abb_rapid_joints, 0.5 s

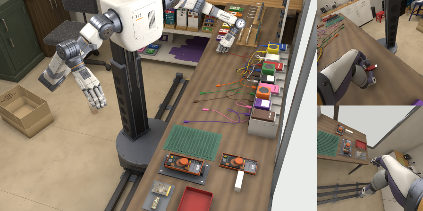R joints -14 59 56 126 75 -102 9, 360 -479 371, 0 0 -100, 100 0 0, 96, tips 15 -12 123, 21 106 124, 4 106 125, -13 107 122, -28 104 102. L joints -30 57 19 56 96 -98 -116, 138 601 -4, -33 -9 -94, -24 97 0, 11, tips 18 -29 106, 17 -66 108, 6 -43 74, -10 -40 66, -21 -39 60. Torso joints 788. Base. Camera 1350 -943 1237, -58 47 -66, 67 74 -6
T_ROB_R: MoveAbsJ [-13.8,58.8,56.3,126.0,75.0,-102.0,9.1], vmax, fine, tool0;
T_ROB_R: g_MoveTo 96.0;
T_ROB_R: Set_thumb [15.0,-12.0,123.1];
T_ROB_R: Set_index [21.1,105.6,124.2];
T_ROB_R: Set_middle [4.0,106.3,125.3];
T_ROB_R: Set_ring [-12.5,106.7,121.6];
T_ROB_R: Set_little [-28.1,104.4,102.2];
T_ROB_L: MoveAbsJ [-29.6,57.4,18.5,56.3,96.5,-97.7,-116.4], vmax, fine, tool0;
T_ROB_L: g_MoveTo 11.0;
T_ROB_L: Set_thumb [17.5,-28.5,105.9];
T_ROB_L: Set_index [17.4,-65.7,107.6];
T_ROB_L: Set_middle [6.0,-43.4,74.2];
T_ROB_L: Set_ring [-10.0,-40.2,65.7];
T_ROB_L: Set_little [-21.1,-39.0,59.9];
Set_torso [788.2];
Set_base [0.0,0.0,0.0];

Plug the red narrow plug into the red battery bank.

T_ROB_R: MoveAbsJ [-13.7,59.0,56.2,126.1,75.1,-102.0,9.3], vmax, fine, tool0;
T_ROB_R: Set_thumb [14.9,-12.0,123.1];
T_ROB_L: MoveAbsJ [-28.6,57.3,17.8,55.4,96.1,-97.6,-117.0], vmax, fine, tool0;
T_ROB_L: g_MoveTo 5.1;
T_ROB_L: Set_thumb [17.8,-32.5,106.7];
T_ROB_L: Set_index [18.5,-61.5,108.3];
T_ROB_L: Set_middle [6.0,-43.6,74.5];
T_ROB_L: Set_ring [-10.0,-40.2,65.8];
T_ROB_L: Set_little [-20.8,-39.0,59.9];
Set_base [0.0,0.1,0.0];
